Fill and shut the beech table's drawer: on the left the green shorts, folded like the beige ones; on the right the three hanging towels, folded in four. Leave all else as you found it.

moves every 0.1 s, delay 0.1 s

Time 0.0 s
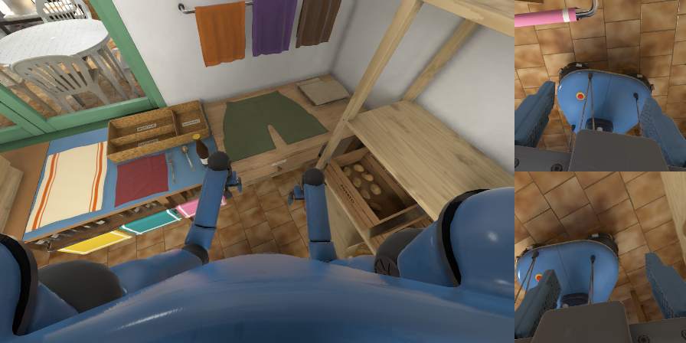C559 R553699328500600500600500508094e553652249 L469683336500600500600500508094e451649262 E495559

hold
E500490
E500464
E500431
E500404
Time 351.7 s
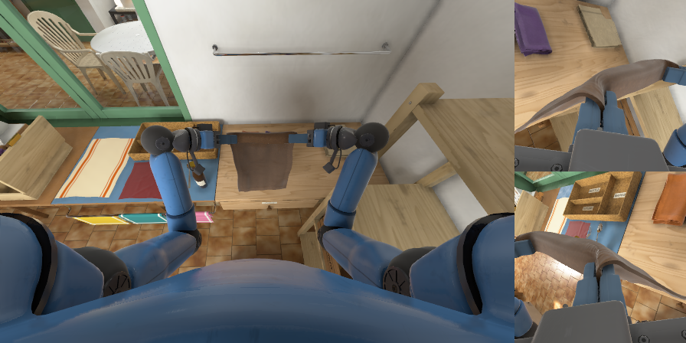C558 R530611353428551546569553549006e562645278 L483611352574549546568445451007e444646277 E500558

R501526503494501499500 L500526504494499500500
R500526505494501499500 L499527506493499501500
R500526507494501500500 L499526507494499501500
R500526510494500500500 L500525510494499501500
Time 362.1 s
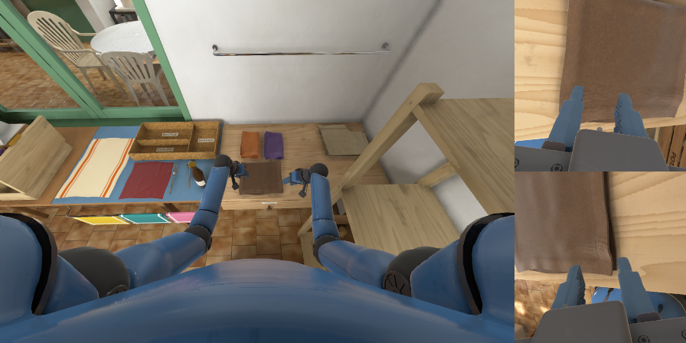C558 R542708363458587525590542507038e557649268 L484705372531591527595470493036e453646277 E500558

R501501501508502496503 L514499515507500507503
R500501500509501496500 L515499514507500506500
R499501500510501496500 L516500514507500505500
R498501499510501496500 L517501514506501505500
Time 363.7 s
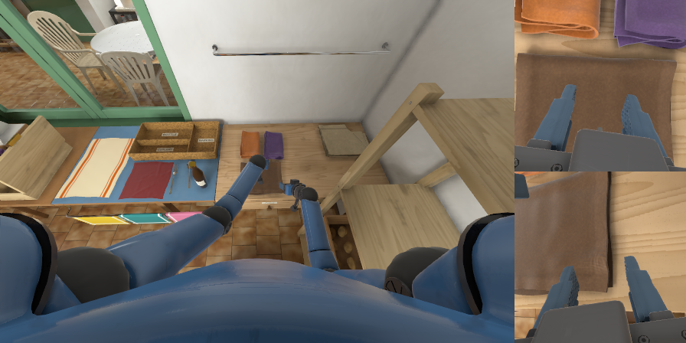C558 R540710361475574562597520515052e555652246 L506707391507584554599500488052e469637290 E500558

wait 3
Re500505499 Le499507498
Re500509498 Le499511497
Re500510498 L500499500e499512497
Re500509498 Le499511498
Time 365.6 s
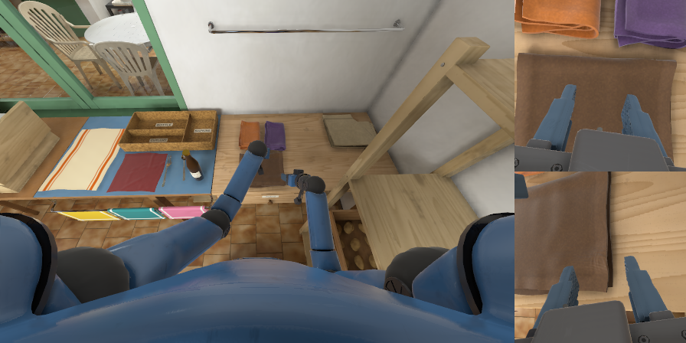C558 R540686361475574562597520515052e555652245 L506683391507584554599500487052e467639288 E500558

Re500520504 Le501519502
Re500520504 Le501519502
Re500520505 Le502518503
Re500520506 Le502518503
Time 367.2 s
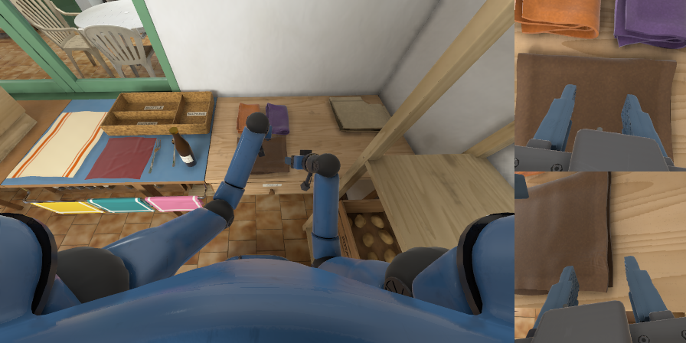C558 R540654361475574562597520515052e555652256 L506650391507584554599500487052e471634294 E500558

Re500505502 Le501504501
hold
hold
hold
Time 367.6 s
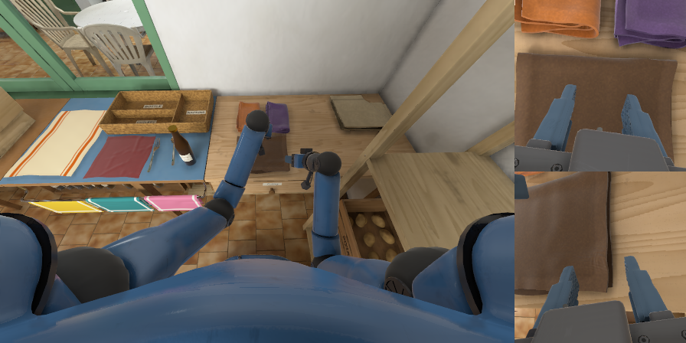C558 R540652361475574562597520515052e555651257 L506648391507584554599500488052e471634295 E500558

hold
R499500500 L503500501500500501500
R499500500501500499500 L507500502
R499501500 L512501504500500501500
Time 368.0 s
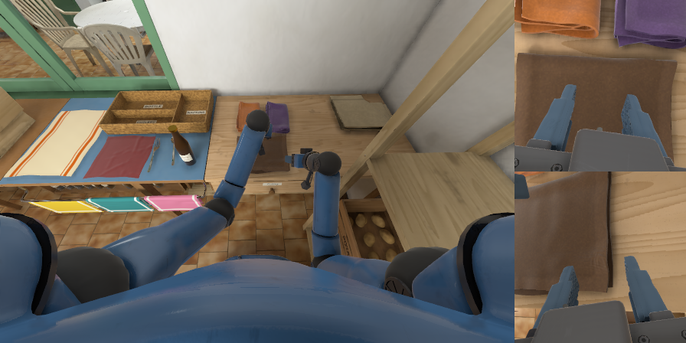C558 R540651361475574562597520515052e555651257 L507648391507584553599500488052e471633295 E500558

R499501500 L516502505499500502500
R498502501501500499500 L519503505499500503500
R498503501 L520504506499500503500
R497504500501500499500 L520506506499500502500
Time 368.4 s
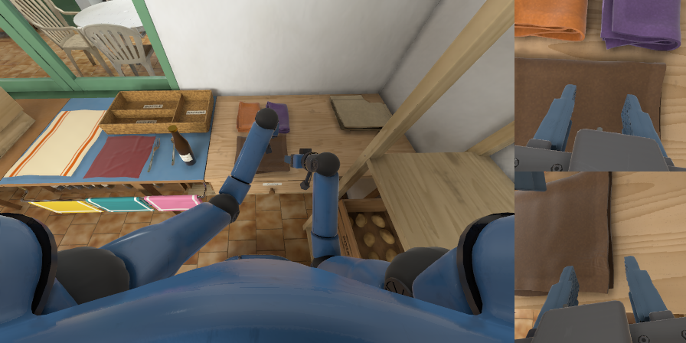C558 R539652361477574564597518515052e554651256 L513649393504585553599503488052e476630298 E500558

R497505501 L519506506499500502500
R498505501501500499500 L519507505499500503500
R498505501 L518508504499500503500
R498506501502500500500 L517509504499500503500
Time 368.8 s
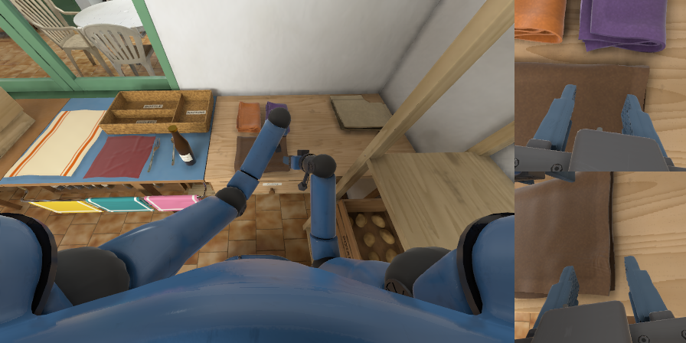C558 R538654362478573564597516515052e554651255 L522652396500586551599507488052e482624301 E500558

R497506501 L517509504499500502500
R497507501501500499500 L517510504499500502500
R497509501 L517512503500500503500
R497511502 L516514503500500503500
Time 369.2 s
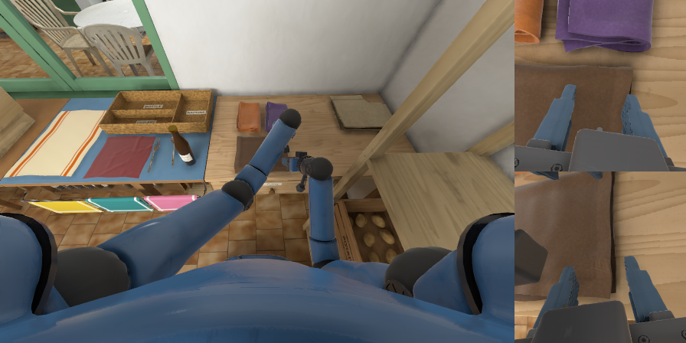C558 R537656362478572566598516515052e554652253 L529656398497587550599510488052e487618304 E500558

R498513503 L514515504500500503500
R498514503 L510515502
R498513502 L505514500501501501500
R499510501 L501511500
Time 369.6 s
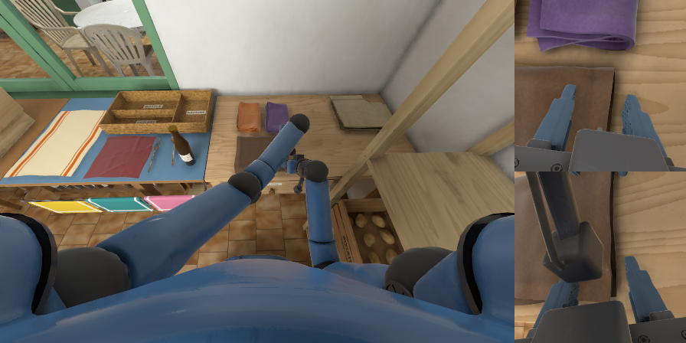C558 R536663363478572566598515515052e554652251 L536663399493587550598515488052e492612306 E500558

R499507501 L500508500500500500500
R500505501 L499504500
R500502500
hold
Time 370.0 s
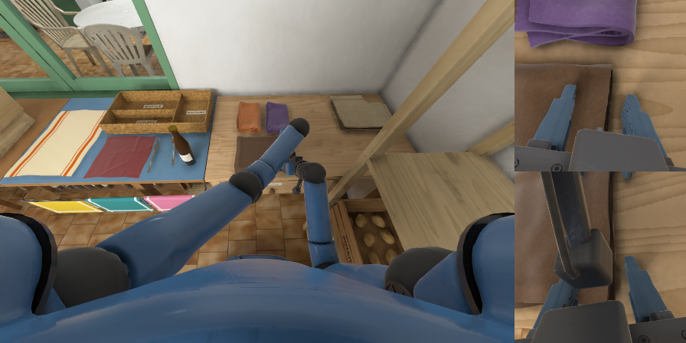C558 R535666364478572566598515515052e554652251 L536667399493586550598516488052e493611306 E500558

hold
R500501500499500500494 L500500500500500500494
hold
hold
hold
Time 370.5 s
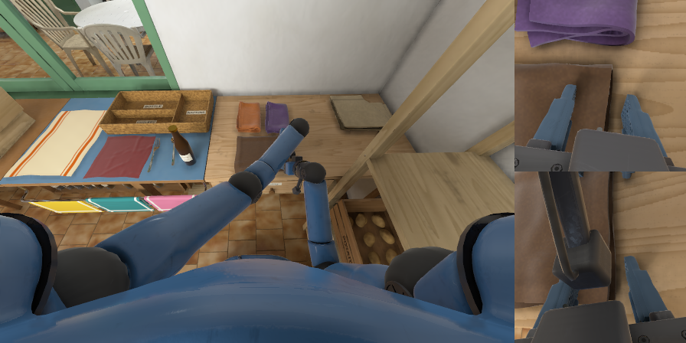C558 R535666364479572566598515515052e554652251 L536667399493586550598515488052e492611306 E500558

R500500500
hold
R500500500500500500493 L500500500500500500493
R498500500 L499500500
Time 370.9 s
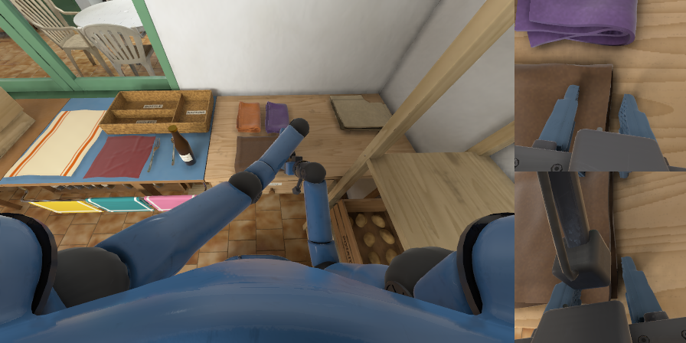C558 R535666364478572566598515515046e554652251 L536667399493586550598516488046e492611306 E500558

R497500499500500500492 L497500500500500500493
R497501499 L496501501
R496501500500500500494 L496501501500500500493
R496501500 L496500501
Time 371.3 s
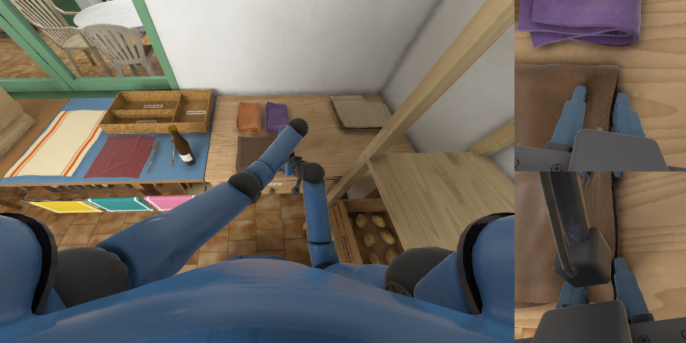C558 R534666364478572566598515515025e554652251 L535667400493586550598516488026e492612306 E500558

R497501499500500500493 L496501500500500500494
R496501499 L496501500
R496502499500500500495 L497501500500500500494
R496502500 L496501501
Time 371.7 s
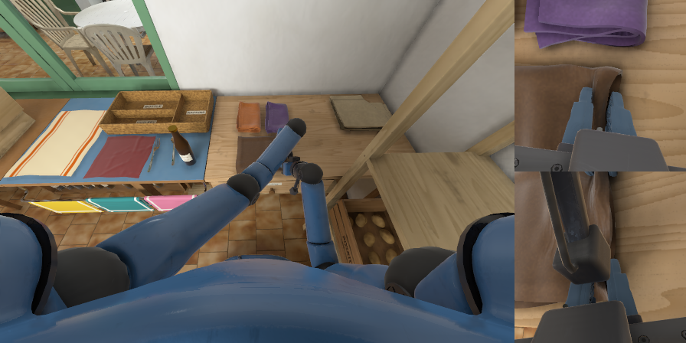C558 R533666364478572566598515515014e554652251 L533667400493586550598516488014e491613306 E500558

R496501500500500500493 L496501501500500500493
R496501500499500500493 L496501501500500500493
R497502499 L497501501500500500495
L498501501500500500495
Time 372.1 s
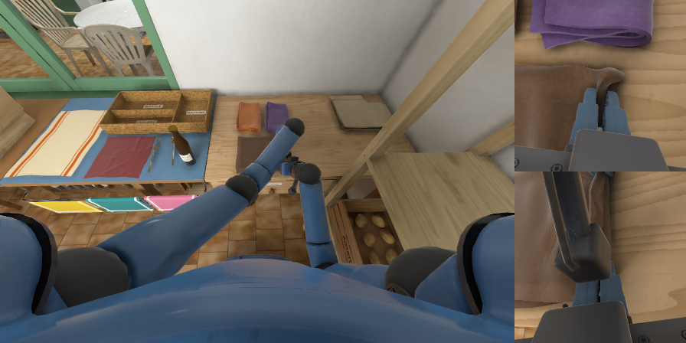C558 R531666364478572566598515515007e554652251 L532667400493586551598516488009e490615305 E500558

hold
hold
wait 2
R499499500 L499498501499500499500
R499495499500500499500 L499495501499500498500
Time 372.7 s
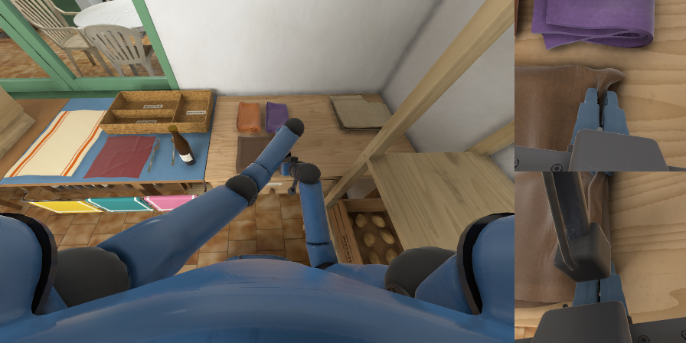C558 R531666364478572566598515515007e554652251 L531667400493586550598516488008e489615305 E500558

R498490499 L498490501499500497500
R497487499500500498500 L497486501499500496500
R495484499500500497500 L495484501499500495500
R494483499 L494484500499500494500
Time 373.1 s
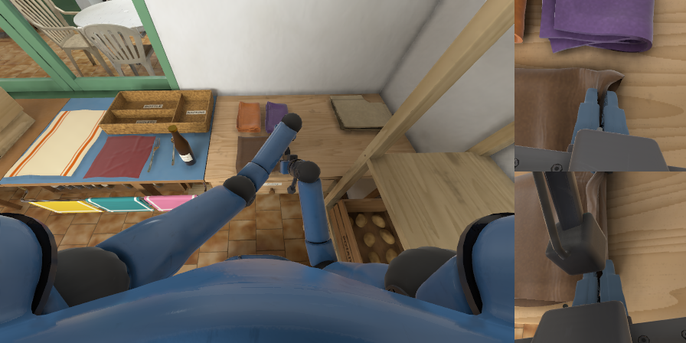C558 R530661363480572566598513515007e554652252 L530662400497587549599510488008e488616305 E500558

R493484500500500498500 L493484500499500493500
R492485500500500497500 L492485501499500493500
R490486499500500497500 L490486500499500494500
R489487499501500497500 L489487500499500493500
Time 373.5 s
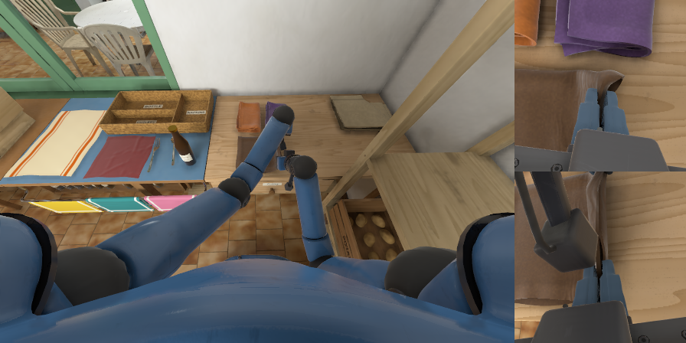C558 R527655363483573566598509515007e552651256 L527655400506588547599500487008e484619305 E500558

R489489500501500497500 L488489501499500493500
R488491500500500497500 L488491500499500493500
R487492500500500496500 L488492500499500493500
R487493499500500496500 L487493501499500493500
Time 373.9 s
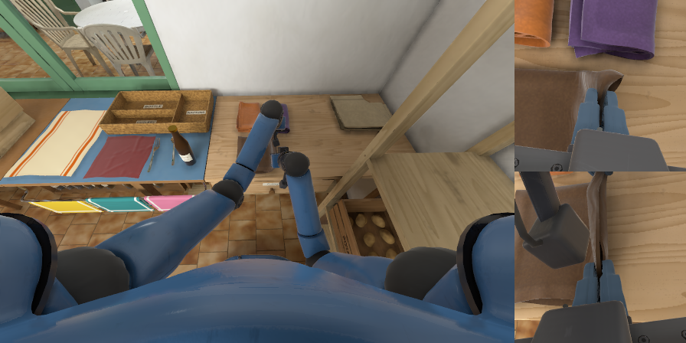C558 R521650363487573567599504515007e550651259 L522651400515588545599490488008e479622305 E500558

R487493499501500497500 L486494500499500494500
R486493499501500496500 L486494500499500494500
R486494500500500496500 L486494500499501493500
R486496500500500497500 L485496501499501493500
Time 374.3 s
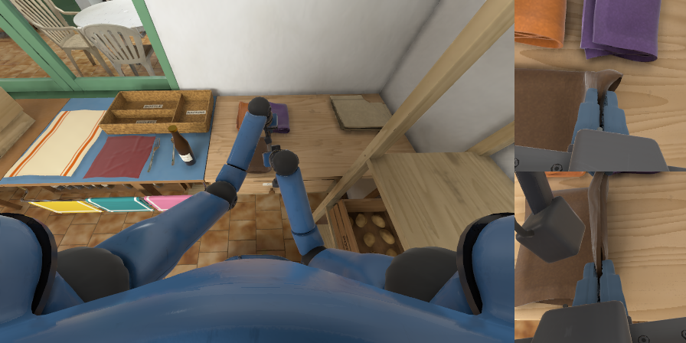C558 R516648363490573568599499515007e547650262 L517648400522587544598481488008e473624305 E500558

R486498499501500496500 L486498500499500493500
R485499499501500496500 L486499500499500493500
R485501499501500496500 L485501500499500493500
R486502500501500495500 L486503500499500493500
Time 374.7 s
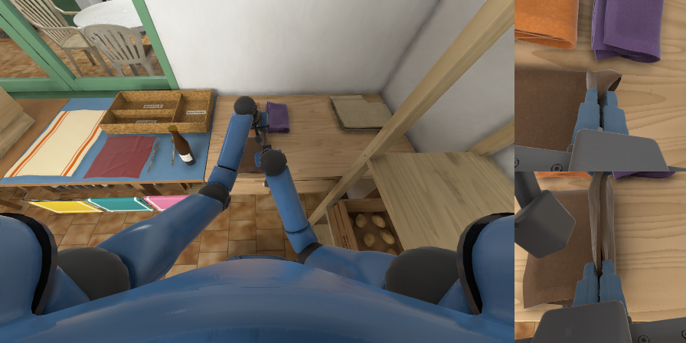C558 R509646363495573569599492515006e544649265 L509647400532585542595470488008e467627305 E500558

R486504500500500495500 L486504500499500493500
R486504499500500495500 L486504501499500493500
R485505499501500495500 L486506500499500493500
R485506499501500495500 L486506500499501494500
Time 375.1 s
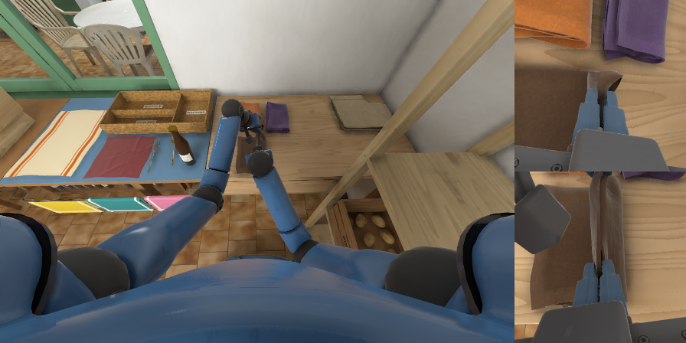C558 R503648363501572569598485515006e541648266 L503649400541582541591460489008e462629304 E500558

R486507499501500495500 L485507500499501494500
R486509499501499495500 L486509500499500494500
R487510499501499495500 L488510500499500494500
R489509500500500495500 L490509501499500495500
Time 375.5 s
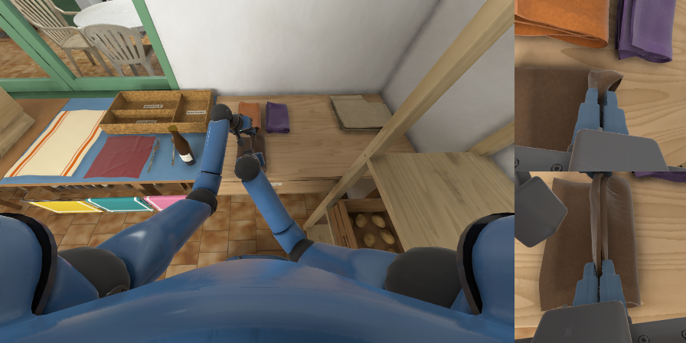C558 R496652363506571570596477515006e538648266 L497653400549578539587452489008e457631302 E500558

R492507500500500496500 L492508501499500497500
R495505499 L494506500499500498500
R498502499500500499500
hold
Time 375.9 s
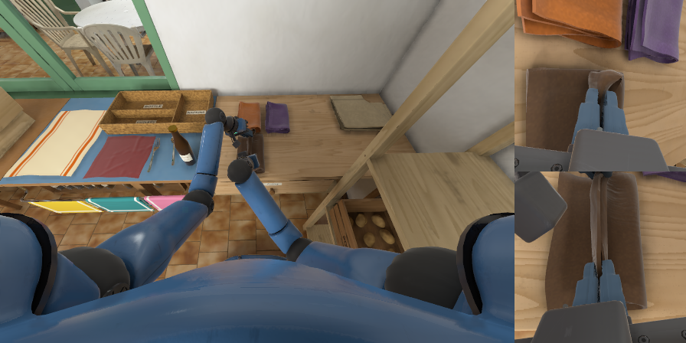C558 R493655363509570571595472515006e536647267 L494656400552577538585448490008e454632302 E500558

L500500500
hold
R499500499 L499500500501500499500
R495502499 L495502500
R490504499 L490504500500500498500
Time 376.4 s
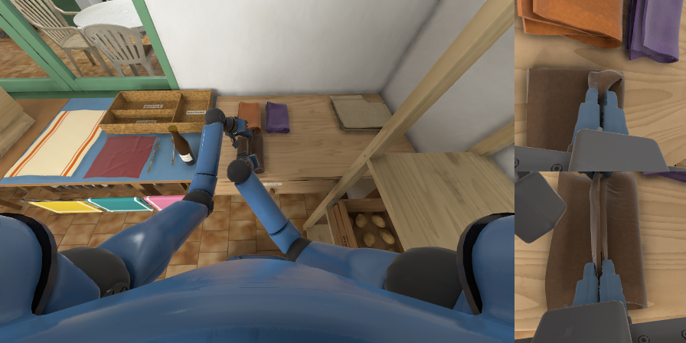C558 R493655363509570570595472515006e535647267 L493656400552576538584447489008e454632301 E500558

R487506500 L487506500499500497500
R486508500 L486508501500500497500
R488508499 L487508501500500498500
R490507499 L489507500500500498500
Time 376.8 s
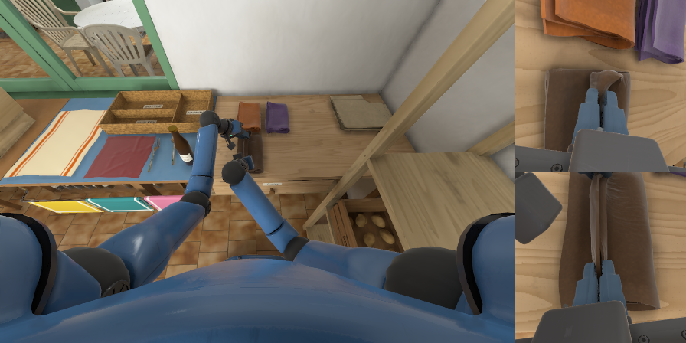C558 R488658363510570570595472515006e533646268 L488659400555575538583445489008e451633301 E500558

R493505499 L493505499
R495503499500500500513 L495504500500500499513
hold
hold
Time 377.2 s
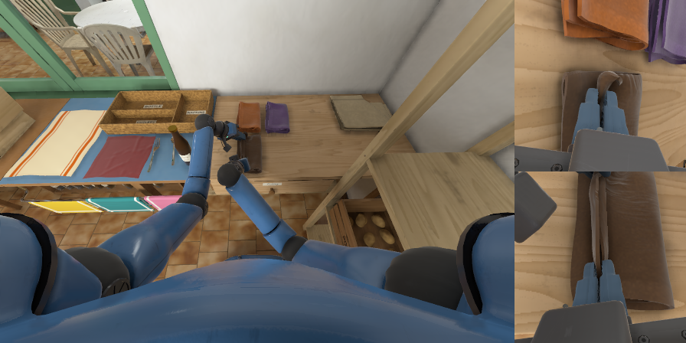C558 R484660363510570571595472515006e532646268 L485661400556574537581443490008e449634300 E500558

R500500500
hold
hold
hold
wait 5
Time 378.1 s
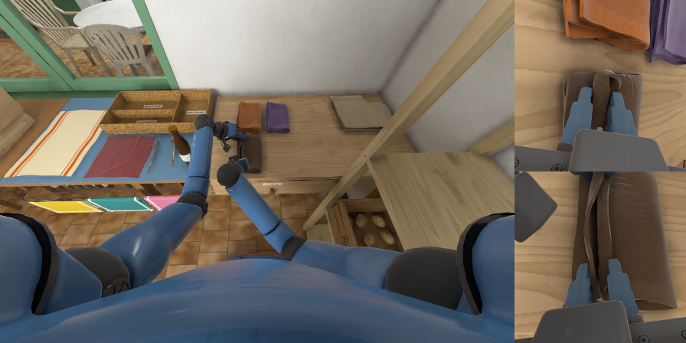C558 R484661363510570571595472515019e532646268 L484662400557573537581443490021e449634300 E500558

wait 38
R500500500500500500514 L500499499500500500514
L499499499
R499498499500500500516 L497499500500500500516
R498497499 L495498500
R497496499 L494496499
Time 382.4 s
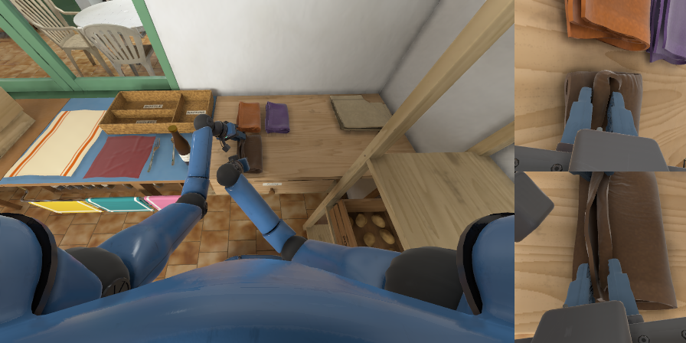C558 R484660363510570571595472515022e531646268 L484661400557573537581443490025e448634300 E500558

R496494497 L493494496
R496491494 L492491493
R496488491 L492488491
R497485489 L494485490
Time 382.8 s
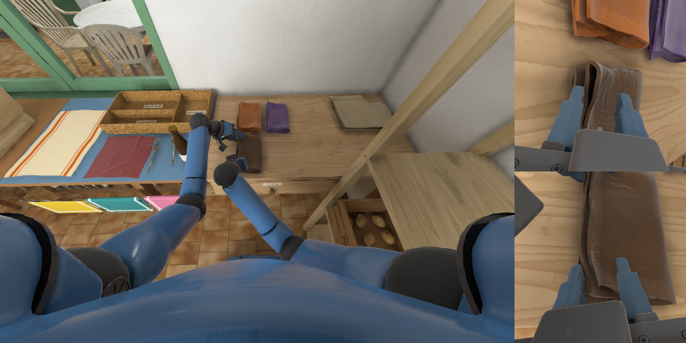C558 R482658362510570570595472515035e530645268 L481659399557573537581443490037e447634299 E500558

R499483491 L498483491
R501484493 L501483493
R501490496 L501490496
L501497499
